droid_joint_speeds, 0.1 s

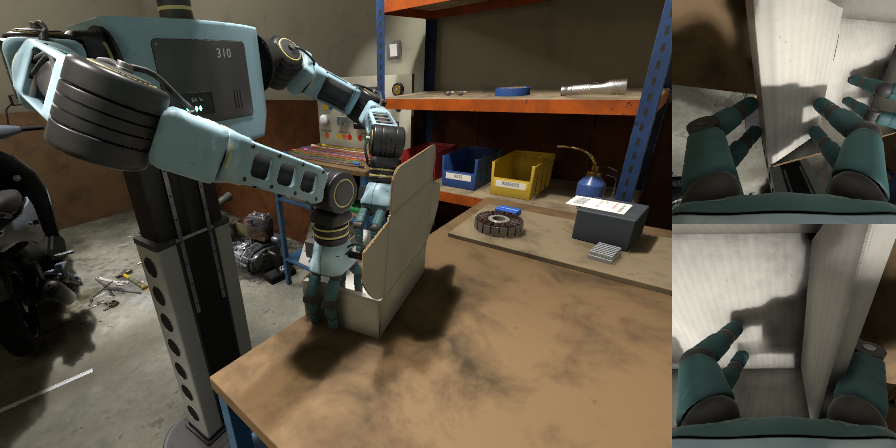R joints 81 15 -116 92 -101 63 -14, 401 -20 866, 0 0 -100, 11 -99 0, 78, tips 19 -51 131, 19 44 132, -19 43 132, -19 -50 131. L joints 34 59 -61 119 -113 70 -32, 374 162 906, 3 -30 -95, 10 -95 30, 56, tips 19 38 131, 19 -34 131, -19 -34 131, -19 38 131. Torso joints 796. Base. Camera 742 -449 1257, -56 73 -39, 80 59 -6

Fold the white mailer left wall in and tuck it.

[0.00, 0.00, 0.00, 0.00, 0.00, 0.00, 0.00, 0.30, 0.000, 0.000, 0.000, 0.000, 0.000, 0.000, 0.000, 0.000, 0.000, 0.000, -0.011, -0.001, 0.09, -0.17, -0.17, -0.04, -0.34, 0.28, 0.12, 0.53, 0.000, 0.000, 0.000, 0.000, 0.028, 0.000, 0.000, 0.028, 0.001, 0.000, 0.012, -0.011, 0.000, 0.000, 0.000, 0.00]
